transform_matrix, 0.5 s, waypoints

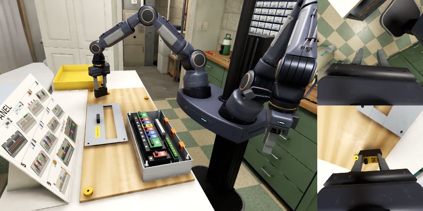R 516 -456 90, 0 0 -100, 95 30 0, 43. L 263 397 184, 0 0 -100, -82 -57 0, 41. Base. Camera 792 628 532, -47 -76 -45, -86 51 6
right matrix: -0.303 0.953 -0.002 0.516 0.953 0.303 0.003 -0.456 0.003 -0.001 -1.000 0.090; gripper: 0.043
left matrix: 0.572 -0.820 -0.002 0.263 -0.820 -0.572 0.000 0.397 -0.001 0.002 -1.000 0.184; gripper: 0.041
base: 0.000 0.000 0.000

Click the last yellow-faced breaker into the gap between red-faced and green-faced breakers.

right matrix: -0.320 0.947 -0.004 0.516 0.947 0.320 0.003 -0.451 0.004 -0.002 -1.000 0.126; gripper: 0.033
left matrix: 0.572 -0.820 -0.002 0.263 -0.820 -0.572 -0.001 0.397 -0.001 0.002 -1.000 0.184
